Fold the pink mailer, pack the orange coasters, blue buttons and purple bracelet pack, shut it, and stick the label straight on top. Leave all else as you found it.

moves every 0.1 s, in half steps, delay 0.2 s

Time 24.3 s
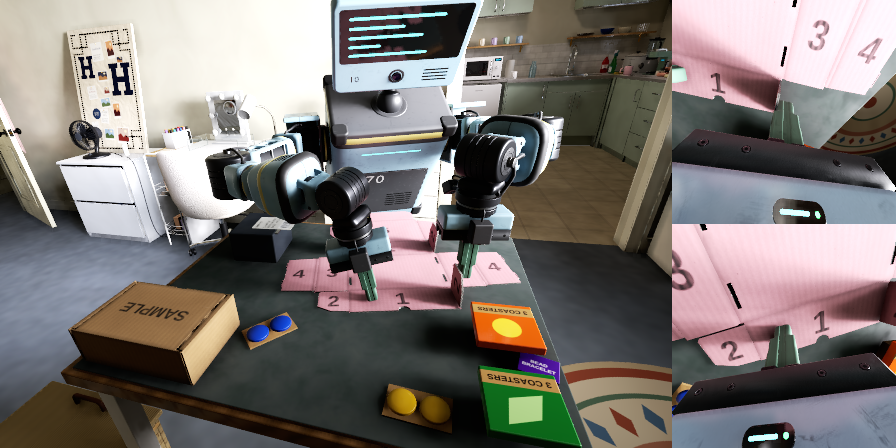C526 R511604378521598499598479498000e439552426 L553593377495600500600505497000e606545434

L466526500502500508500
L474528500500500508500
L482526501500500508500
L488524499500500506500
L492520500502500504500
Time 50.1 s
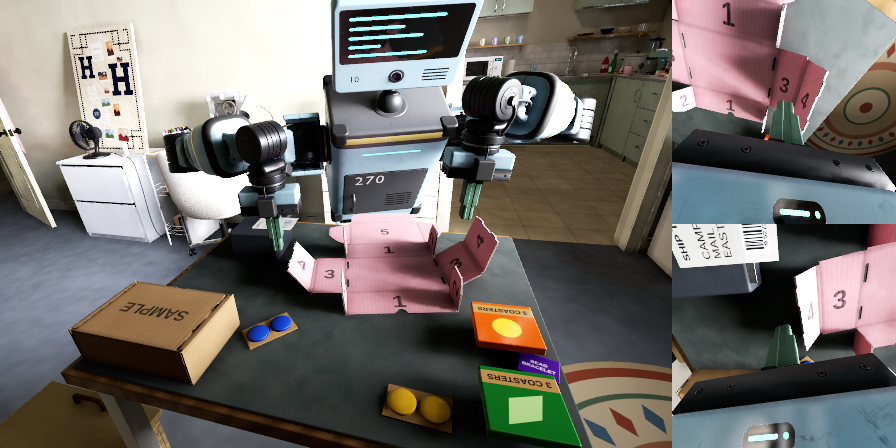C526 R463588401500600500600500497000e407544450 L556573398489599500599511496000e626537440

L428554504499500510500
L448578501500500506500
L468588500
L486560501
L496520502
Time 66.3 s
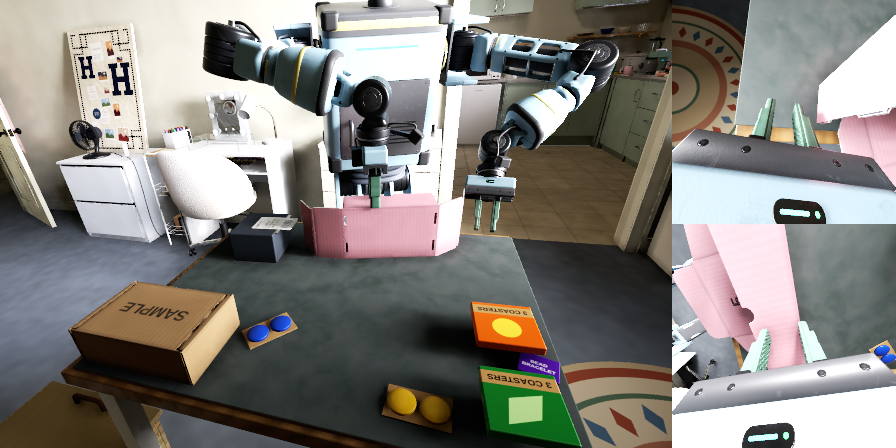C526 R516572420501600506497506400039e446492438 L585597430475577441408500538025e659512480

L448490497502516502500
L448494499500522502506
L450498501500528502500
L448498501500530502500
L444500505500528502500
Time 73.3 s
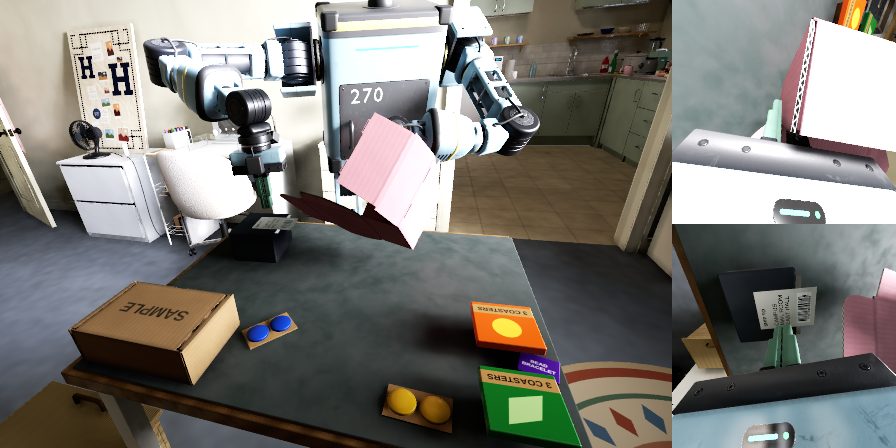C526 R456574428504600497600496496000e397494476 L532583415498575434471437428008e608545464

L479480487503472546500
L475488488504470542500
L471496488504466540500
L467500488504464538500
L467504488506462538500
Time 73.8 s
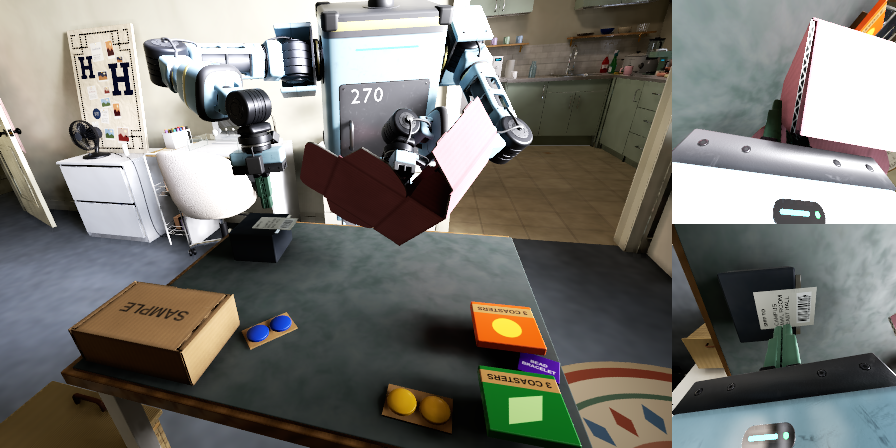C526 R456574428504600497600496496000e397494476 L526577411483572433524438426008e608552469

L469504490506462538500e459522518
L473506490506464536500
L475508490506464536500
L476510493506464538500
L478512493506464538500
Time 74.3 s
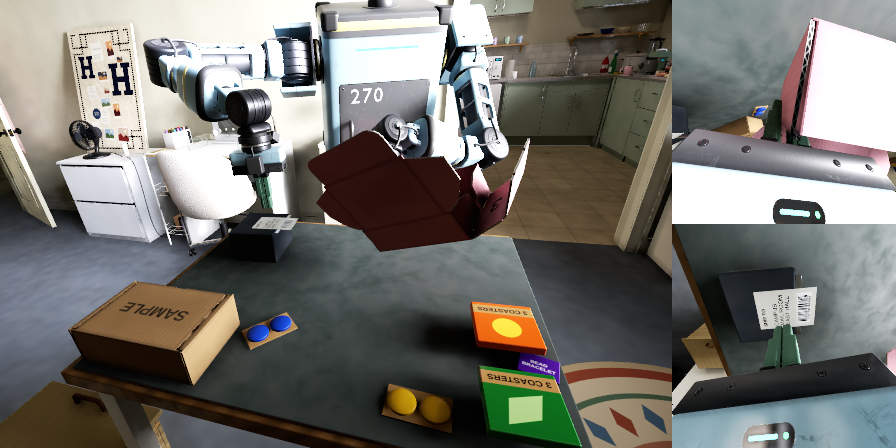C526 R456574428504600497600496496000e397494476 L518578409481570431565456438008e597560475

L484516495506464538500
L486520495508462539500
L488524495508462539500
L490524497506466534500
L496516500503480520500
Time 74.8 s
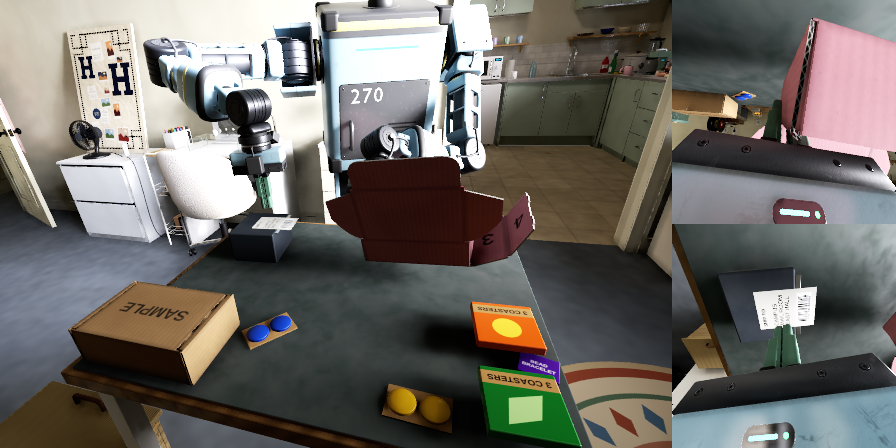C526 R456574428504600497600496496000e397494476 L512583406481568429594493468008e586566484

hold
L500500500500500500500
hold
L500502500500500500508
L500516498
L500534496
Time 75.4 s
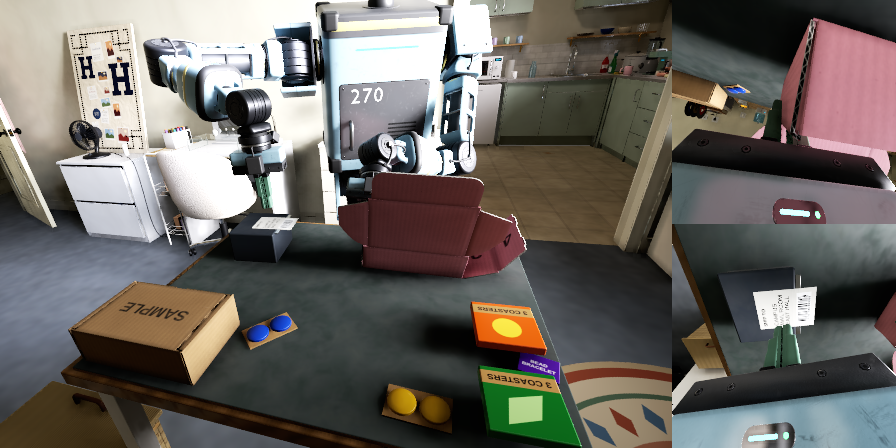C526 R456574428504600497600496496000e397494476 L512586406481567428598507480008e582569489

L498538496500500500508
L498530498
L500528500504502502508
L500530498
L500526498502500500508e506500498
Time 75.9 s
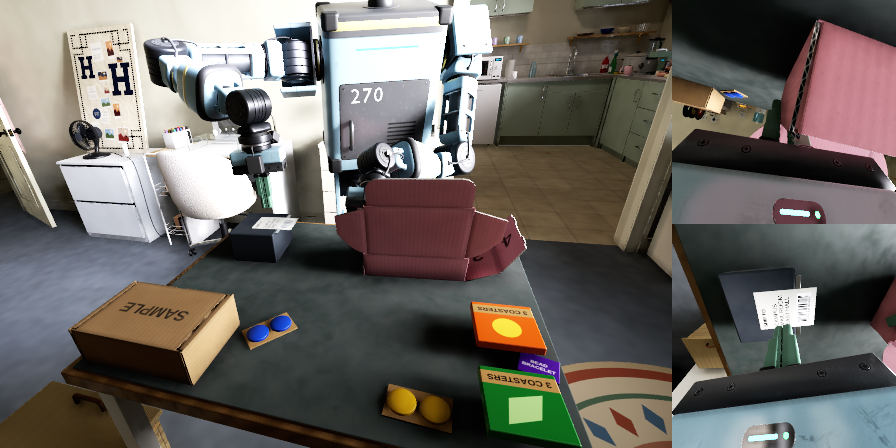C526 R456574429504600497600496496000e397494476 L511591406482566427598505481011e582569490

L502528500502500500500
L502522498
hold
hold
hold
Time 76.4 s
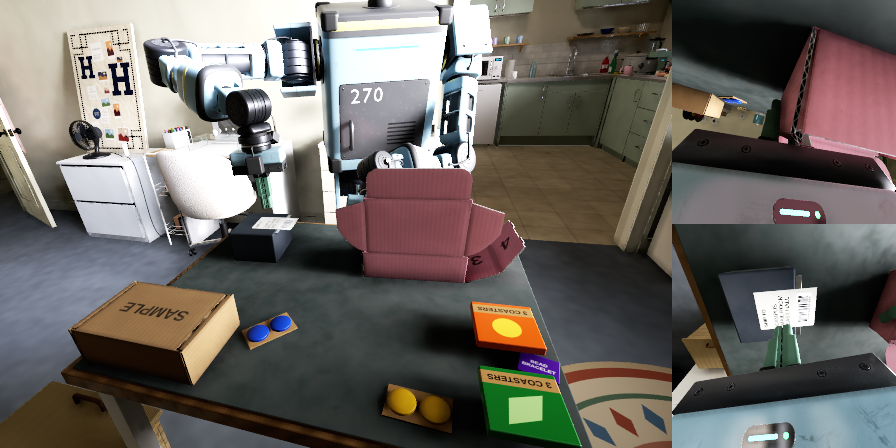C526 R456574429504600497600496496000e397494476 L511596406482566427598506480012e583570490

L502518500
L502522500
L502528500
L504532498
hold
L504530498
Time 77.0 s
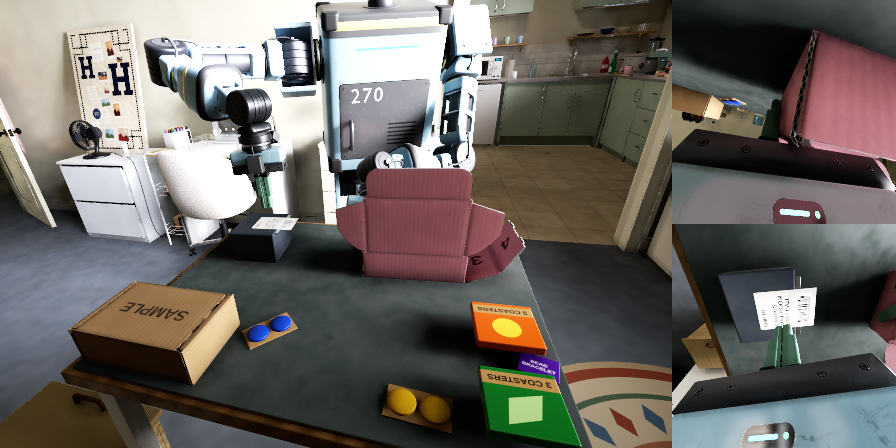C526 R456574429504600497600496496000e398494476 L511596406481567428598506480012e582569490

hold
hold
hold
L504532498
L504534498
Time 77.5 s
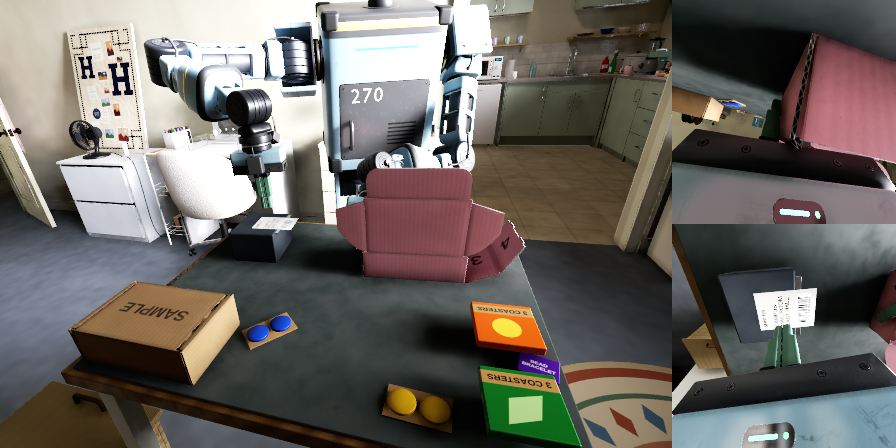C526 R456574429504600497600496496000e398494476 L511597406481568429598506480011e582569490

L504536498
hold
hold
hold
hold
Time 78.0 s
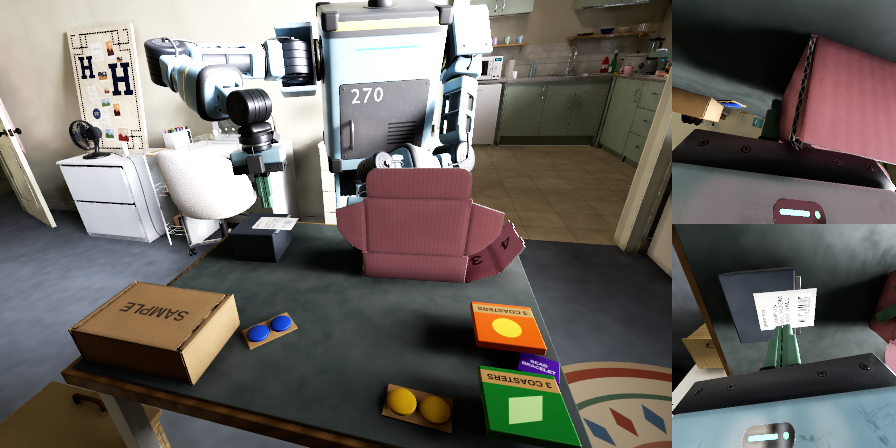C526 R456574429504600497600496496000e398494476 L511597406481568429598506480012e582569490

L504534496496500502510
L504536496
hold
hold
hold
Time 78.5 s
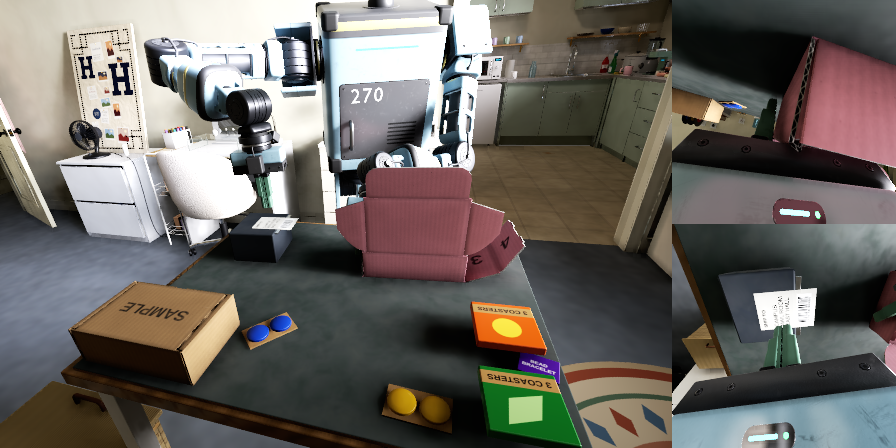C526 R456574429504600497600496496000e397494476 L511598406481569430598507480022e582569490

L506532496492500500497
L506532494492498500496
hold
L506532494492498502497
hold
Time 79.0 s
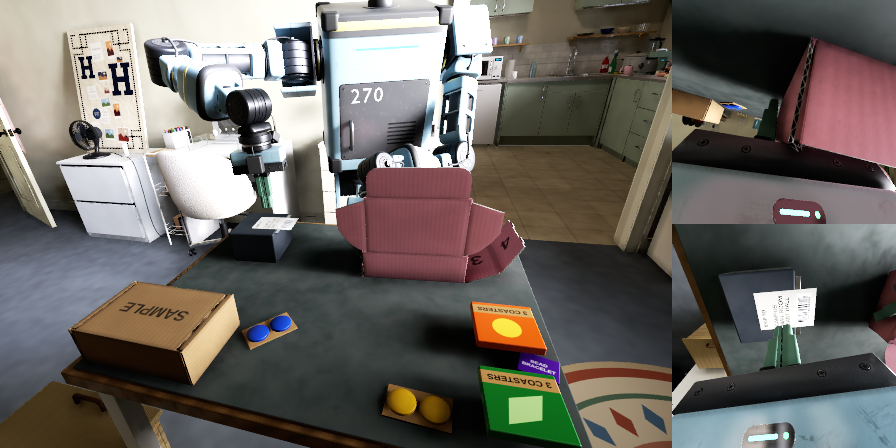C526 R456574429504600497600496496000e397494476 L511598406481569430598507479018e582569490

hold
hold
hold
hold
hold
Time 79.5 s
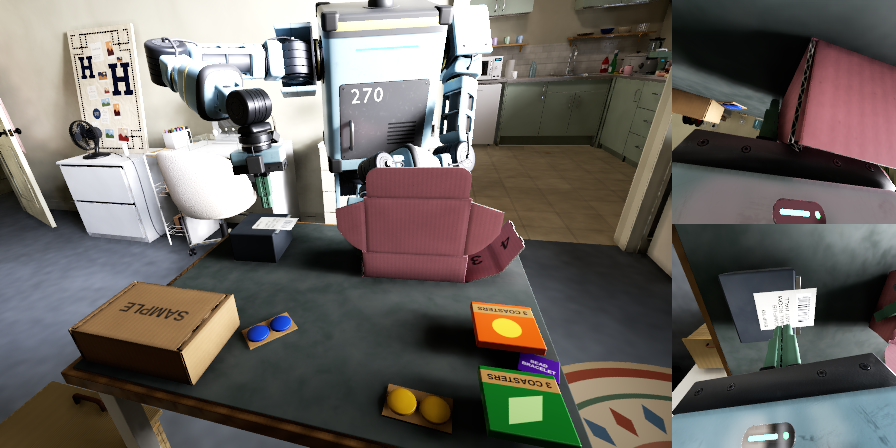C526 R456574429504600497600496496000e397494476 L511598406480569430598507479015e582569490

L506534494
hold
hold
hold
hold
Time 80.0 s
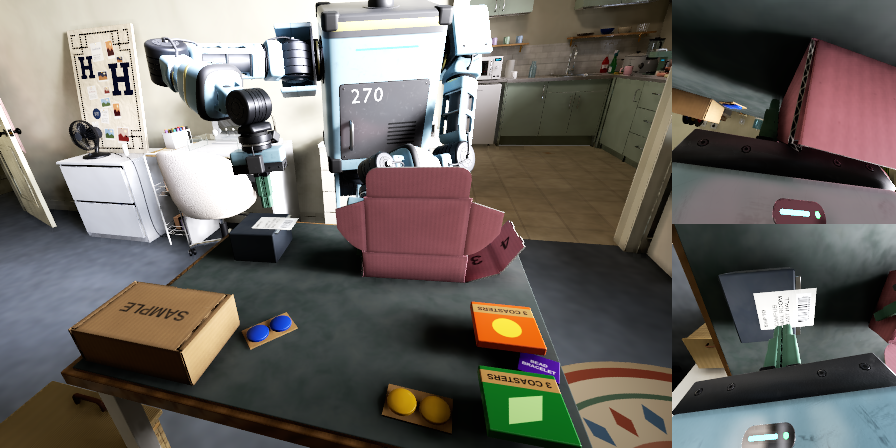C526 R456574429504600497600496496000e397494476 L511598406480569430598507479015e582569490

hold
hold
hold
L506518496492498500497
L506506496
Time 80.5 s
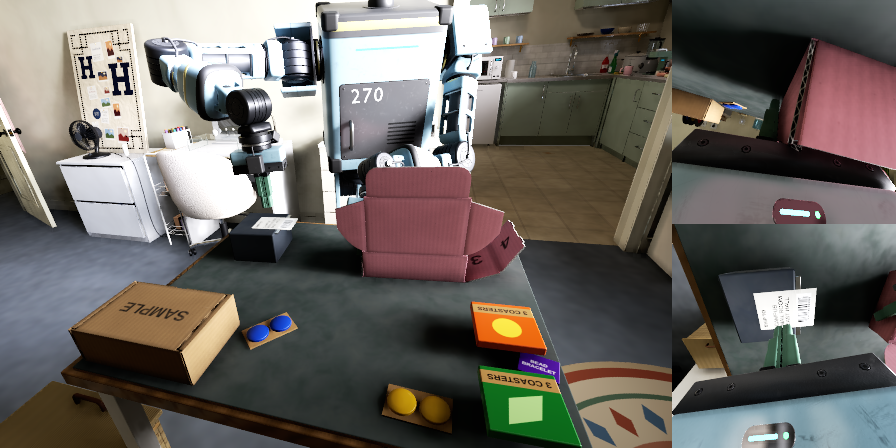C526 R456574429504600497600496496000e397494476 L511598406480569430598507479015e582569490

L504502496492500502497
hold
hold
hold
L502508496
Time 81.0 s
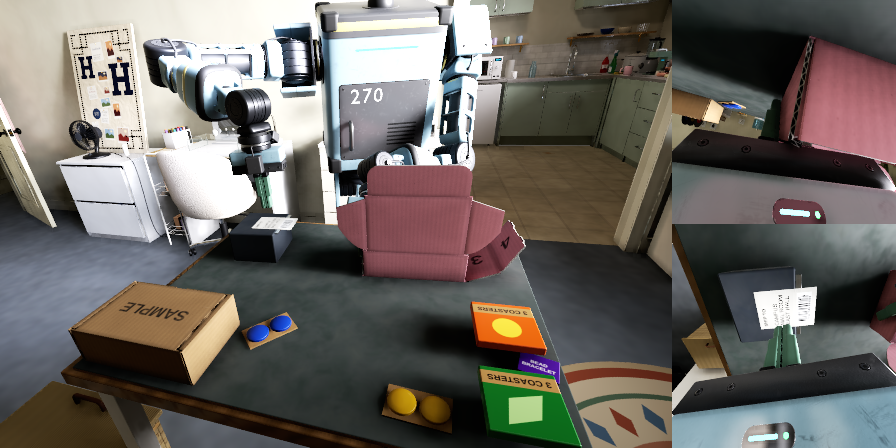C526 R456574429504600497600496496000e397494476 L511597406481569430598506480012e582570490

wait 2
L502516496
L502522496
L502528496
L502534498
hold
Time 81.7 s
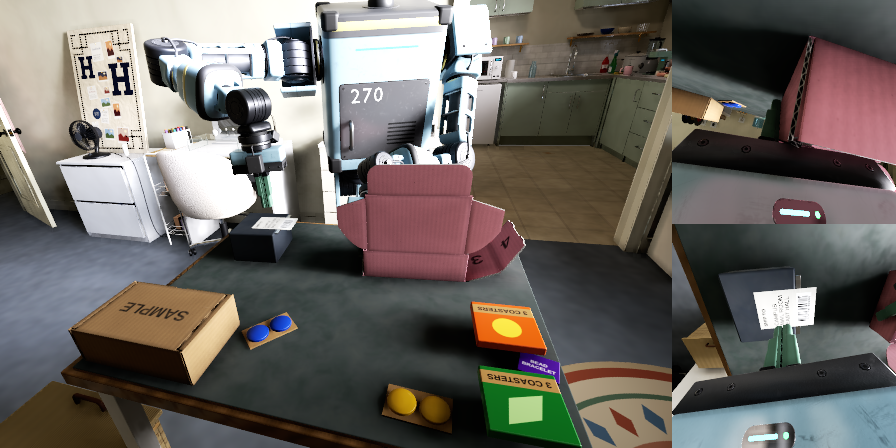C526 R456573429504600497600496496000e397494476 L511597406481568429598506480012e582569490

hold
hold
hold
hold
L502534498
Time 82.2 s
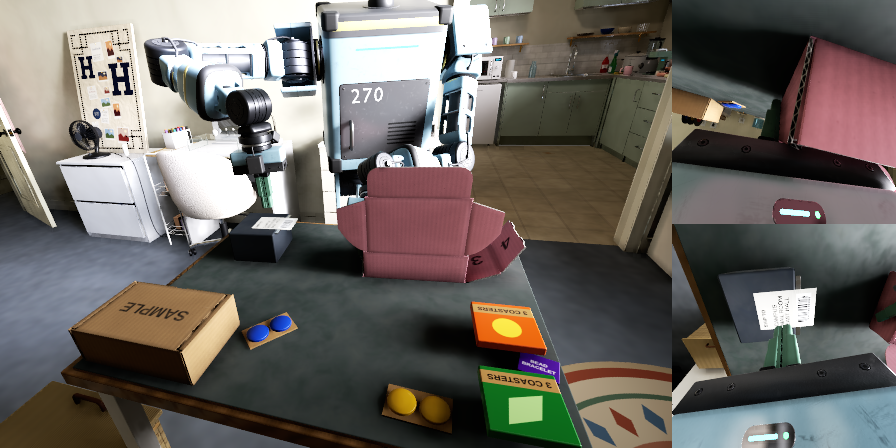C526 R456574429504600497600496496000e398494476 L511598406481568429598506480012e582569490

L502536498
hold
R498502496
hold
hold
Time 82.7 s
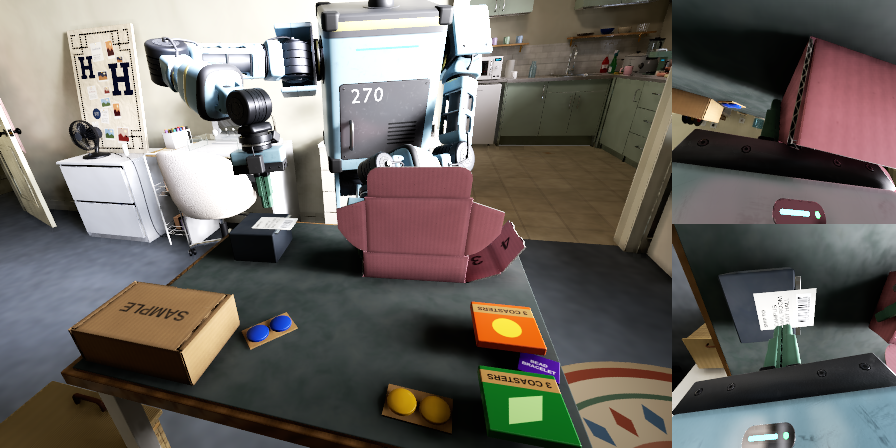C526 R456574429504600497600496496000e398494476 L511598406481568430598506480012e582569490

hold
hold
hold
hold
hold
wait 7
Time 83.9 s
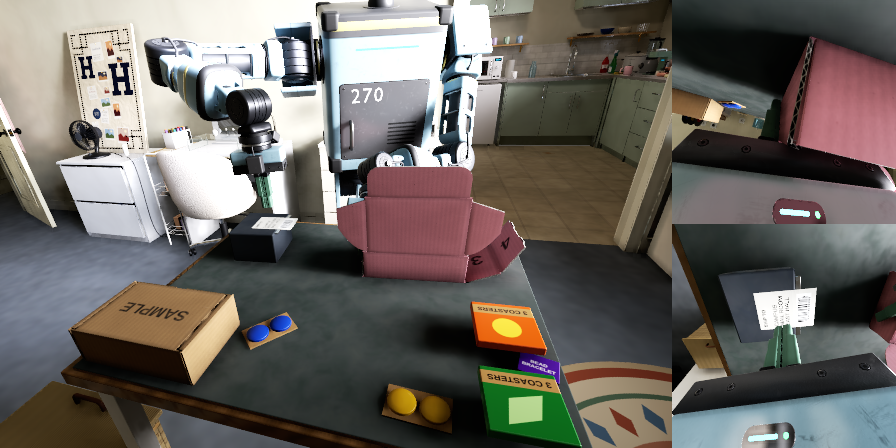C526 R456574429504600497600496496000e397494476 L511598406481568430598506480012e582569490

hold
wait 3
L502520498
L502506498
L502504498
L502502498
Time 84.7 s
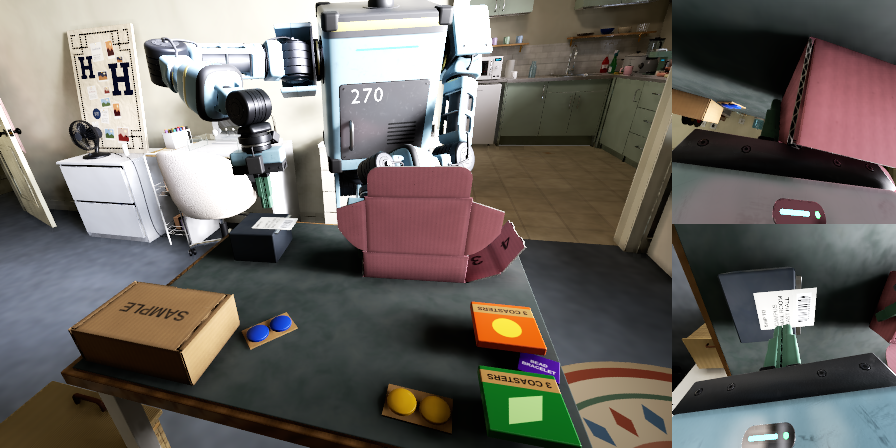C526 R456574429504600497600496496000e397494476 L511598406481569430598506480012e582569490

hold
hold
hold
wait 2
L502514498
L502522498
